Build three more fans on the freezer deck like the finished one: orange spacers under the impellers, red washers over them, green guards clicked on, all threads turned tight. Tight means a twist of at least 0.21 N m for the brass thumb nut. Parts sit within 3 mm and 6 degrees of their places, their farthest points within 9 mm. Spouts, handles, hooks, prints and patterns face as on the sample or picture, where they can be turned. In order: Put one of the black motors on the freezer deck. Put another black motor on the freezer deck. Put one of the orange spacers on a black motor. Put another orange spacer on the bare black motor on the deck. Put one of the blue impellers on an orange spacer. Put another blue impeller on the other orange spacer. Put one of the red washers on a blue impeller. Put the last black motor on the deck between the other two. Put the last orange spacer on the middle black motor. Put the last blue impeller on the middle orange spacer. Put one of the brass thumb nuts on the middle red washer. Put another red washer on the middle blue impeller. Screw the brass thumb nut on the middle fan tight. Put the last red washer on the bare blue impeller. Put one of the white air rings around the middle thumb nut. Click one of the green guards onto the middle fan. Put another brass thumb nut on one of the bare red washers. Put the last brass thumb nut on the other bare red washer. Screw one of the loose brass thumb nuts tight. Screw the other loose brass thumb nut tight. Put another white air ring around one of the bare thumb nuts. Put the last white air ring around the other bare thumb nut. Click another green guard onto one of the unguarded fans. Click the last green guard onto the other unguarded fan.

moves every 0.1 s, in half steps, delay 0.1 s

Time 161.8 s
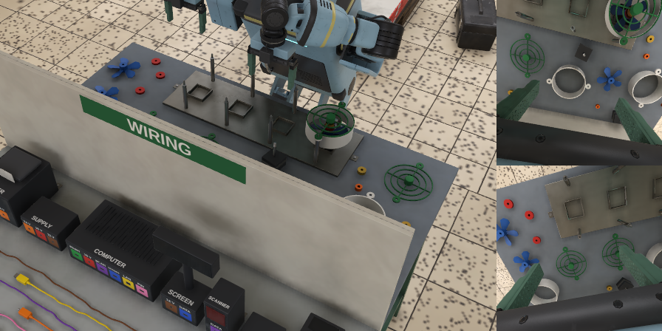C547 R453777662500600499586500449110e428735734 L517771589499600500587500450110e589742596

hold
R500502500 L500502500
Re499494501 Le501496499
R500502500e497484500 L500502500e503488497
Re496478501 Le506482497
Re496474501 Le507478496
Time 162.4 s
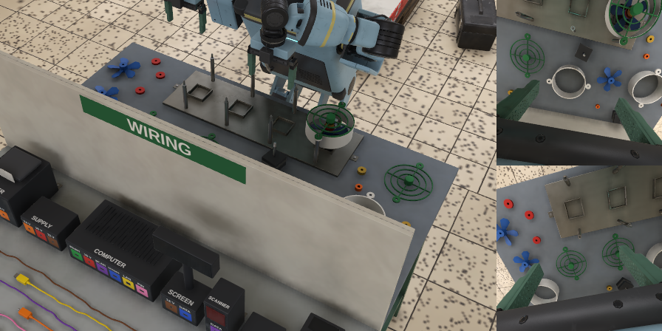C547 R453777662499600499586500450110e428733734 L517771589499600500587500450110e590740596

Re499468501 L500504497e509476497
Re499464501 Le507472499
Re499464501 L500504500e506472500
Re500466500 Le506472503
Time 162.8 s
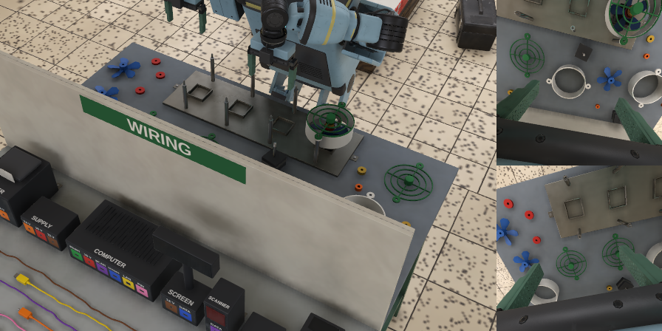C547 R453777662499600499586500450110e428726735 L517771588499600500587500450110e591735595

Re500468500 L499500501e504476502
R501500501e501472501 Le503480503
R500498500e503480503 L501498501
Re501492501 L501500501
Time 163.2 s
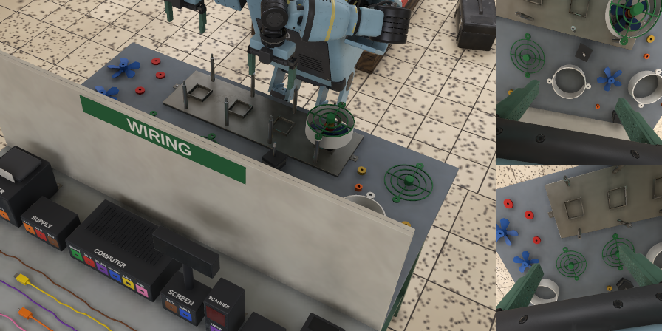C547 R453777662499600499586500450110e428719735 L517771589499600500587500450110e592729596

hold
L500498500
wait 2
B500501500
B501504500
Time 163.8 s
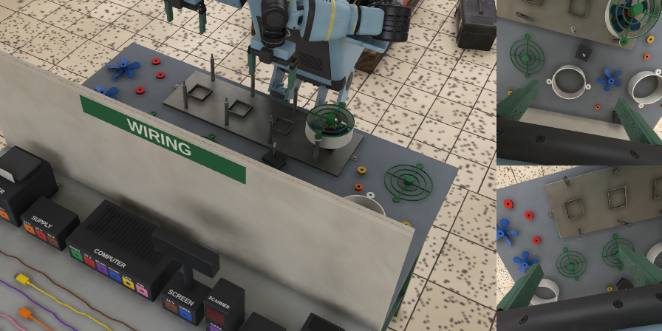C547 R453777662500600499586500450110e428718735 L517771589500600500587500450110e592729596

B502507500
B503511500
R501498499 B504516500
B505520500
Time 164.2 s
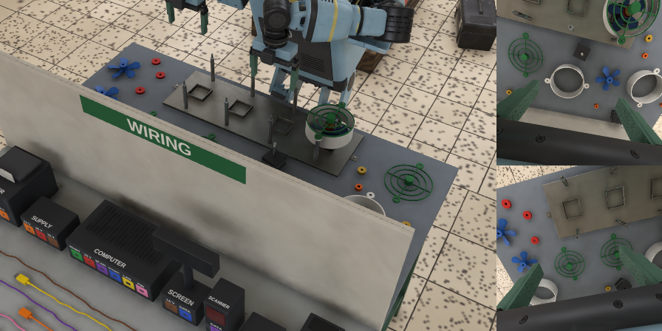C547 R455777660500600499586500450110e430718733 L519771587500600500587500450110e595729594

B506523500
B507525500
B508528500
B508531500
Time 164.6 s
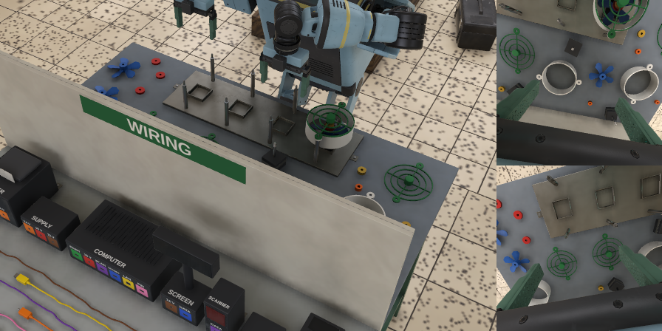C547 R462777653500600499586500450110e437718726 L526771580500600500587500450110e602729587

B509533499
B509535499
B510536500
B510537500
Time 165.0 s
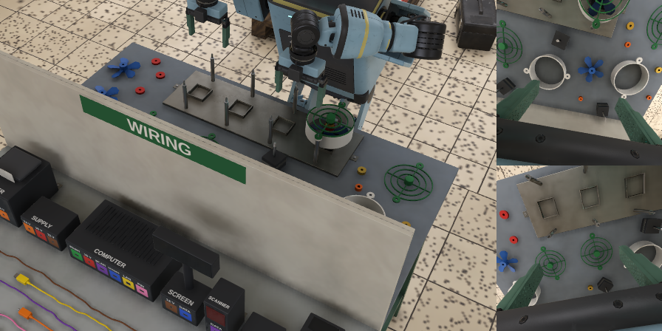C547 R472777642500600499586500449110e448718716 L536771569500600500587500450110e612729576

B510538500
B510538500
B510538500
B510537500
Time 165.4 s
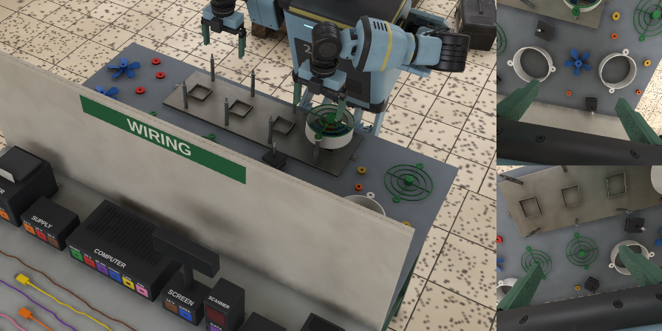C547 R485777630500600499586500449110e460718703 L548771557500600500587500450110e624729564

B510536500
B509534500
B508532500
B508530500
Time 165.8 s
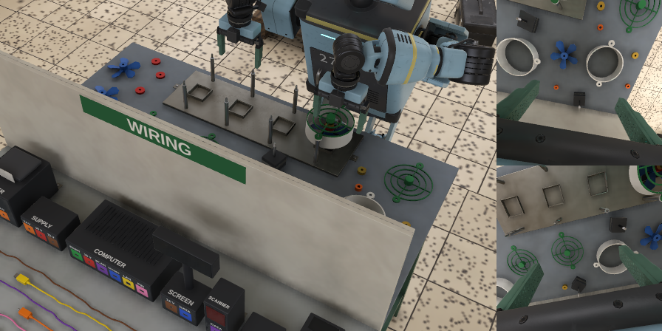C547 R496777618500600499586500449110e471718692 L560771545499600500587500450110e635729552

B508528499
B507525499
B505521500
B504518500
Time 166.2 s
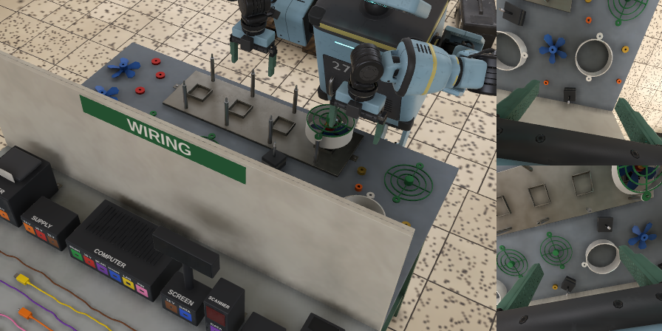C547 R505777609499600499586500449110e480718683 L569771536499600500587500450110e644729543

B504514500
B503510500
B502506500
hold
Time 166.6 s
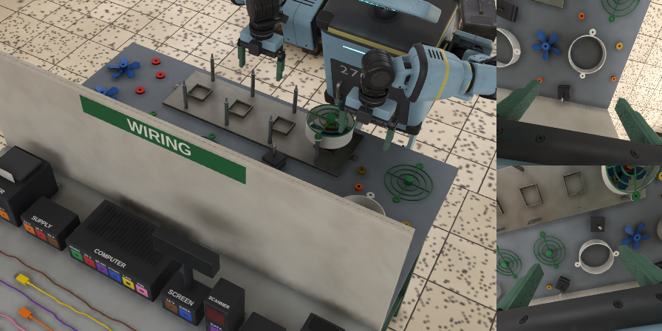C547 R510777604499600499586500449110e485718678 L574771531499600500587500450110e649729538

hold
hold
hold
hold
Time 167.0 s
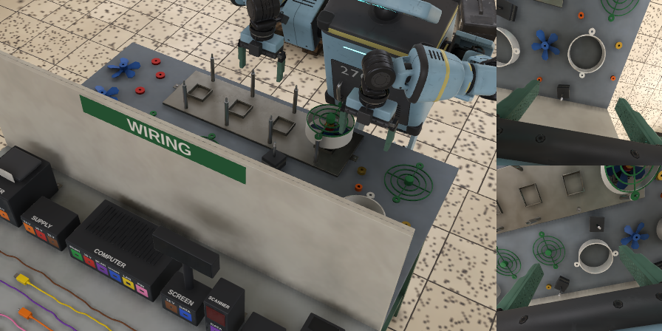C547 R510777604500600499586500449110e485718678 L574771531500600500587500450110e649729538

hold
R496500501
R490498504499504501500
R479494506497508503500
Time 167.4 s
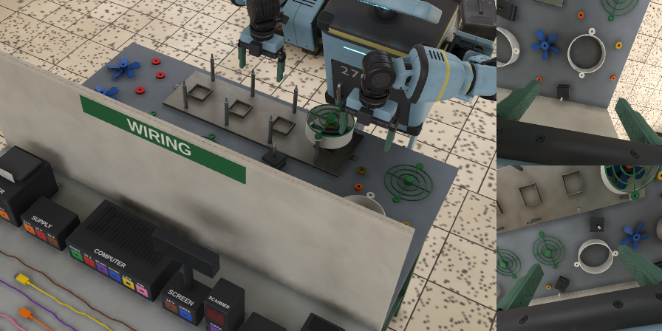C547 R510777604499600499586500449110e485718678 L574771531500600500587500450110e649729538

R469492510496512501500
R459492514496514501500e498508532
R447490520494518503500e500508541
R440488524493522504500e497516547
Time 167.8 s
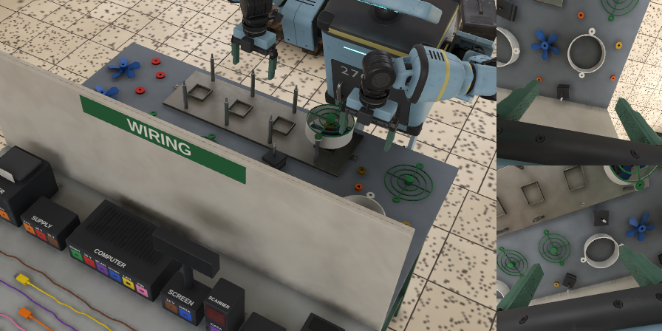C547 R503776606498600496582499442110e484720683 L574771531499600500587500450110e649729538

R434490529493524504500e493524551
R430494536491526503500e493530554
R427498542493528501500e494536558
R425504546493530498500e491544555
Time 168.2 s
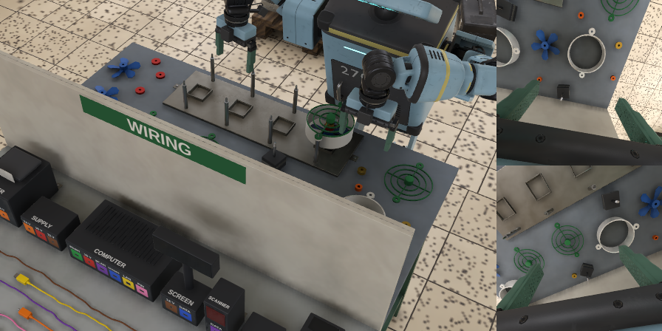C547 R489773613495599491570497429110e483725694 L574771531499600500587500450110e649729538

R427512547493530498500e490552553
R431518549494530497500e489558552
R435530548495528494500e487566545
R439536541496526493500e486570538
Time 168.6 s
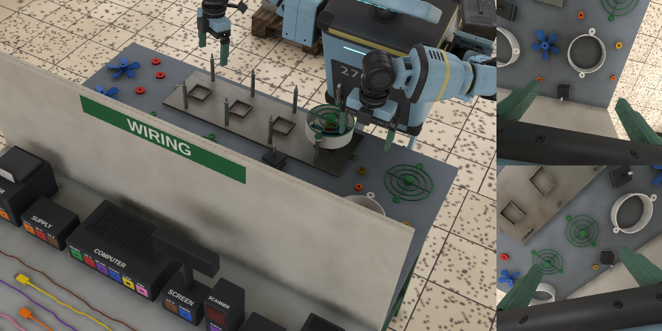C547 R473776624495599487552491415110e481737706 L574771531499600500587500450110e649729538

R447546537497524491500e485574528
R455552528497522491500
R464558517499518490500e481578507
R473560506502516490500e480574494
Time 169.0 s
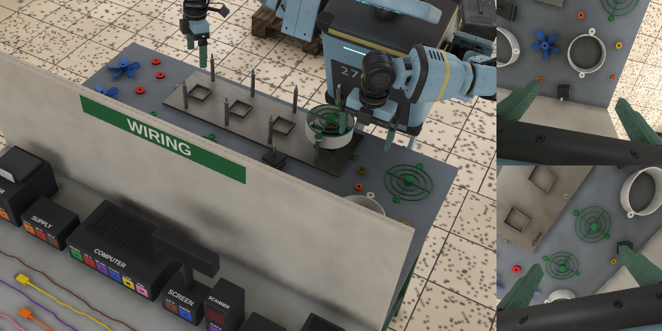C547 R461785632499599484535485407110e478753713 L574771531499600500587500450110e649729538

R480560494503512492500e479568481
R488560484503508492500e478566474
R492554474504504493500e477564464
R499550467506502495500e477556453
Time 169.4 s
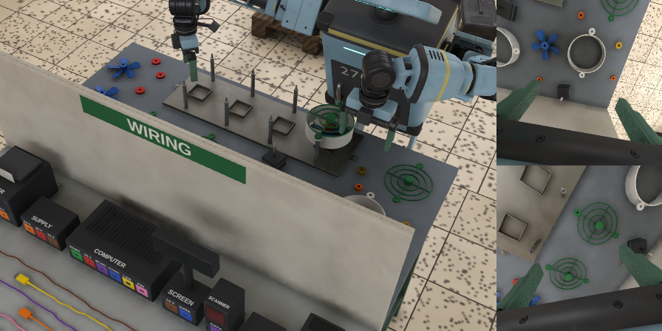C547 R456798631505599485524484404110e473769710 L574771531499600500587500450110e649729538

R504542460507500499500e480546447
R507542458508498500500e482542446
R508528456507496502500e485528446
R511522456508496503500e486522444
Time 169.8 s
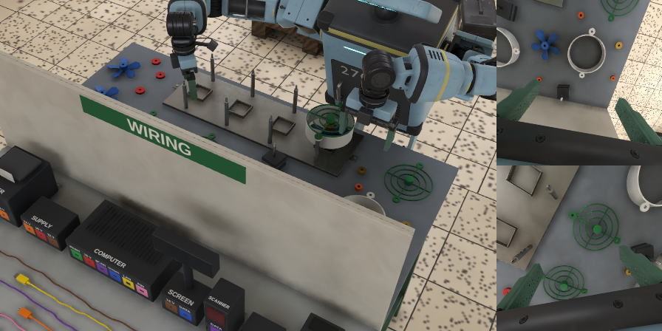C547 R456808623507599490524488404110e469780699 L574771531499600500587500450110e649729538

R510516458507496504500e489516447
R510514461505494506500e491510453
R509508466505494506500e493502457
R508506471505496506500e494500462
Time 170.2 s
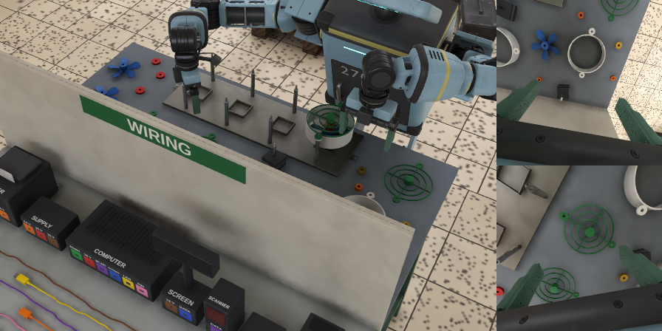C547 R459812613505600496527494404110e466784688 L574771531500600500587500450110e649729538

R506504475504498507500e495500469
R506500480503498506500
R505500487503498503500
R502500493
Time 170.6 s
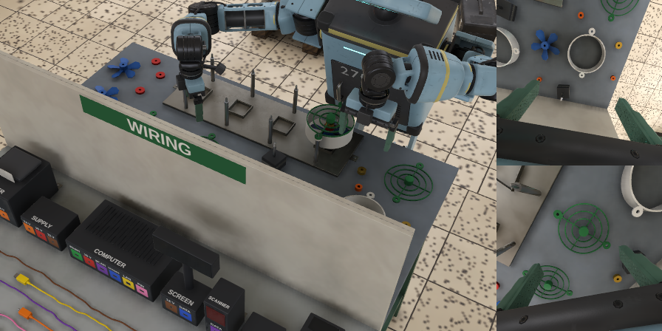C547 R460813608500600499530499404110e465784681 L574771531500600500587500450110e649729538

hold
hold
hold
R496504490500500500468e499492493
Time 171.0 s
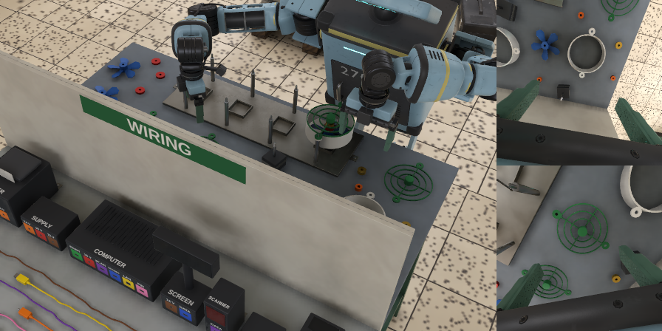C547 R460813607500600500530500405110e465784679 L574771531500600500587500450110e649729538

R489512474e498490480
R479522451
R469530430499498501500
R463536414
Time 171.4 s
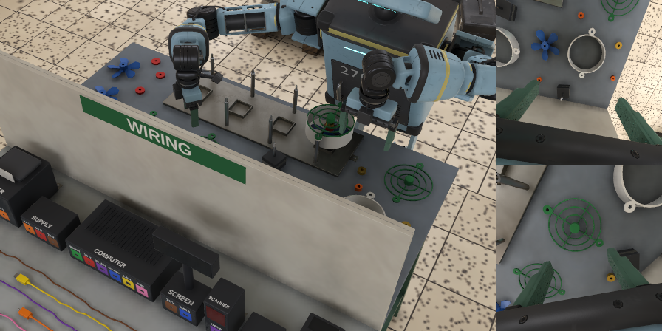C547 R457817599500600500530500405078e465784674 L574771531500600500587500450110e649729538

R459540407499500501500
R459542404
R460542406
R461538410
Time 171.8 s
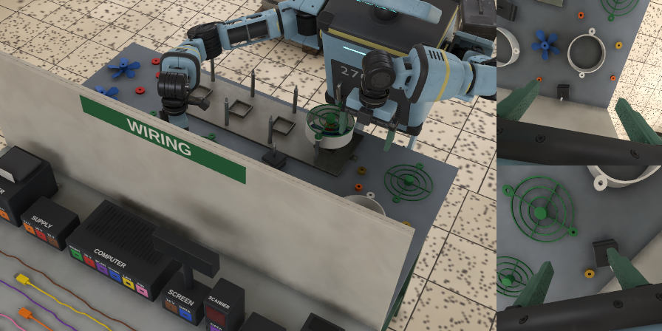C547 R448825579501600500530500405078e467787655 L574771531500600500587500450110e649729538

R464532421
R473522443497500503500
R484514466
R492506483
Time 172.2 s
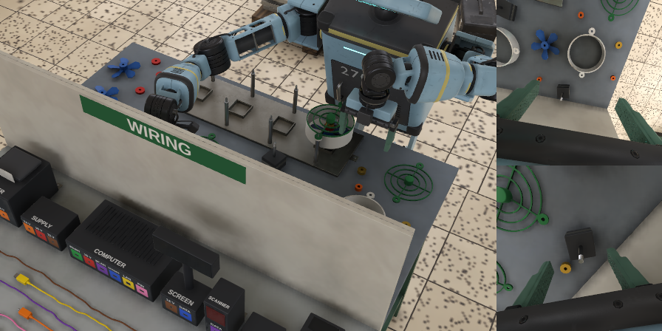C547 R442832565500600499530499405078e474786635 L574771531500600500587500450110e649729538

hold
hold
hold
R499518501
R497538503501502501500
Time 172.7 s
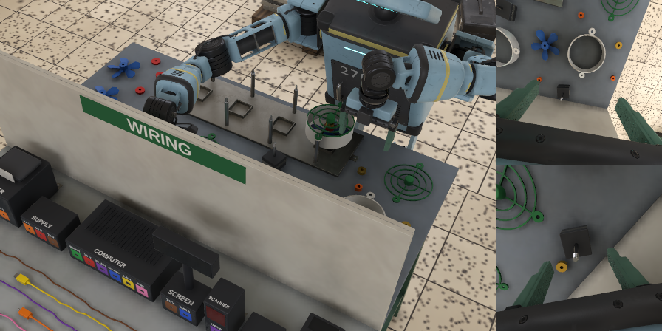C547 R441832563500600499531499405078e475786633 L574771531500600500587500450110e649729538

R496560504503504500500
R494570505501504499500
R497566506500504500500
R500552503
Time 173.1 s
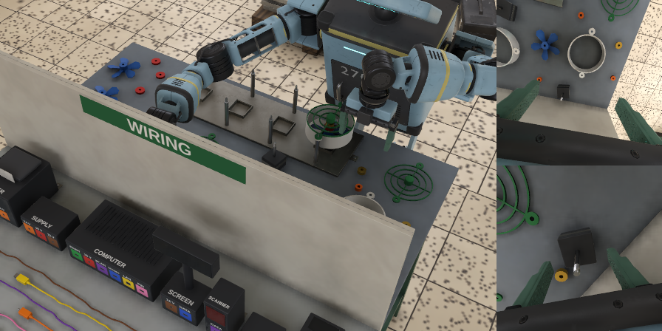C547 R440844564500600500528500404078e476790632 L574771531500600500587500450110e649729538

R500536500
R500522500
R501510499
hold
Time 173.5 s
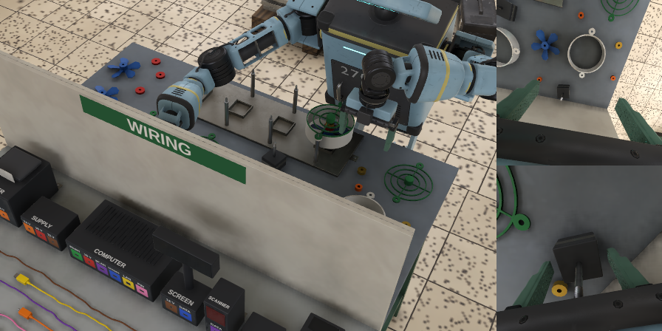C547 R440853565500600500527500404078e477794632 L574771531499600500587500450110e649729538

hold
R499498501500500500466
hold
R500500500
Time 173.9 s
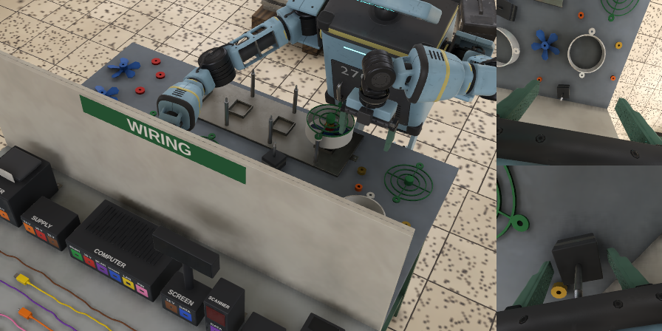C547 R440853565500600500527500404077e477794632 L574771531499600500587500450110e649729538

hold
hold
hold
R500498500 L499502499
R500488500 L495510494
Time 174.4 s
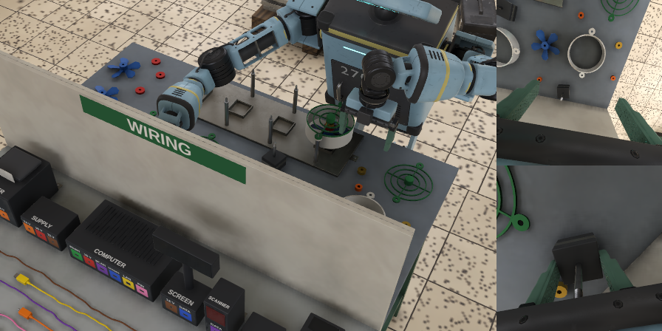C547 R440853565500600500527500404055e477794632 L574771531500600500587500450110e649729538

R503472506 L488524487499498501468
R505448526499506499500 L479546475497494500500
R509432550499512499500 L470566465496492501500
R511432572500516500500 L460582458496492501500
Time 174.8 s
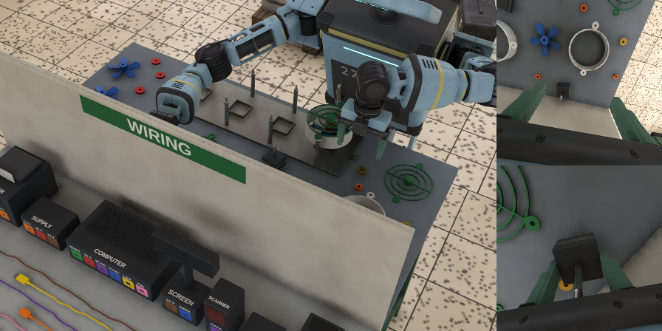C547 R441845568500600500525500403055e474793637 L570778526500600498588500452086e647731537

R515438588501518499500 L456588453497492503500e458538488
R514444597501520499500 L455592452496492504500
R516448601500520500500 L456590451494492503500
R517454602500522500500 L457592452494492503500
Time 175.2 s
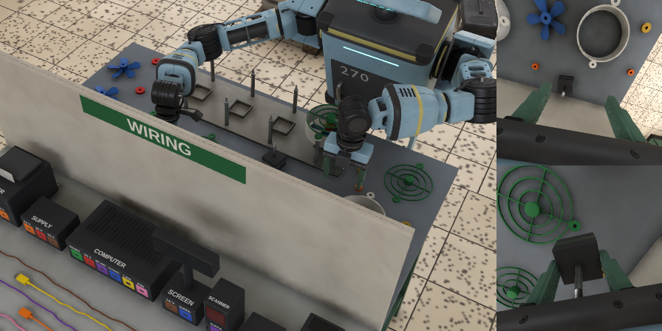C547 R444833587499600500511500401055e467790657 L560798516498600495591500458078e638740534

R517456602501522499500 L456590451494490503500
R517458602501522499500 L456590451494490503500
R517460605499522499500 L456590451494492503500
R517462605499524499500 L457584455496492504500
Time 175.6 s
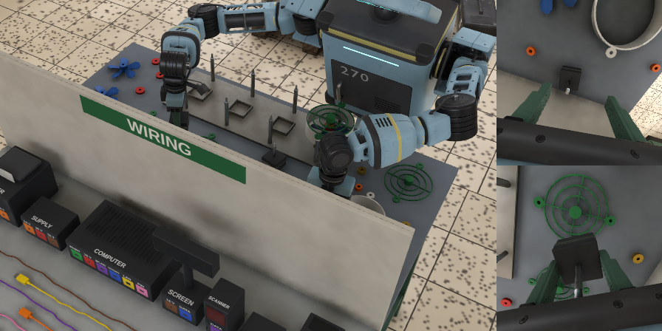C547 R448824609499600500495500400055e465785680 L551818505498600492593499464078e627753533

R517464605501524499500 L463574461496492504500
R517464605501522499500 L474554470
R517464605500522500500 L485532481497498503500
R517466608500522500500 L495512491
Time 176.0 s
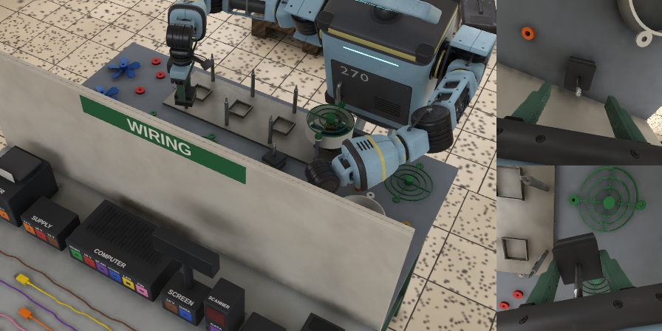C547 R451817632499600499479499402055e470775703 L544832498496599489595500468078e616765536

R518468609500524500500 L499504499
R517476608500524500500
R517492605501522499500e577450584
R516522598501520499500e574464570
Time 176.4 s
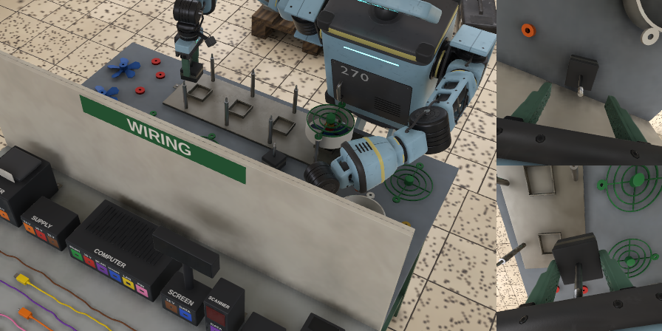C547 R455812655499600500462499407055e484761724 L543833497496599489595501468078e614767536

R515550585500518500500
R511574567500514500500
R507588545500510500500
R503592527500506500500
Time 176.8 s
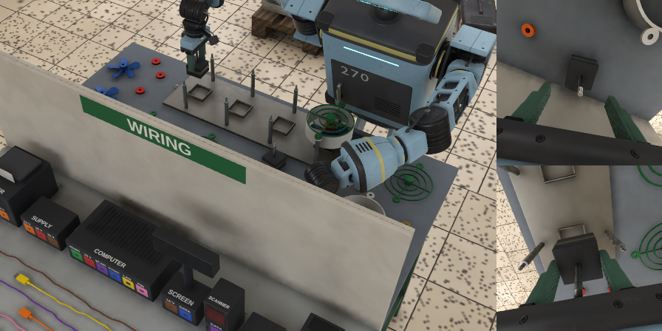C547 R458825672499600500451499413055e497754736 L544833497495599489595501469078e615767536

R501584516500504500500e489512494
R501560507
R503534503
R501514501
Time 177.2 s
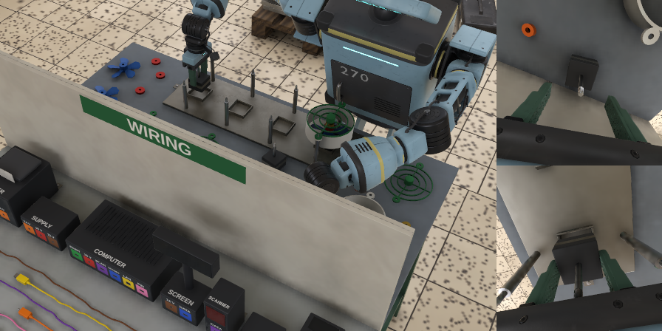C547 R458842675499600500449499414055e496756735 L543833497496599489595501469078e615767536

hold
hold
hold
R500504500
R497510500
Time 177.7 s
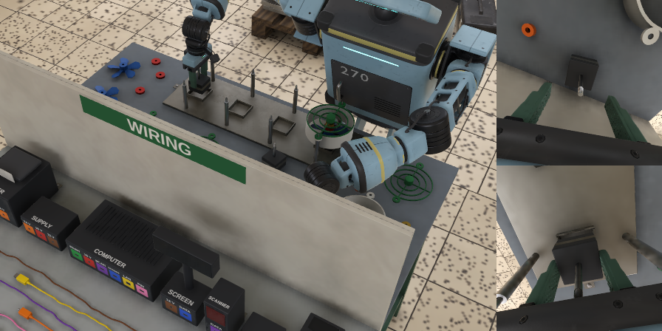C547 R458843675499600500449499414055e496756735 L543833497496599489595501469078e615767536

R497514500
R499514501
R501516501
R500516500
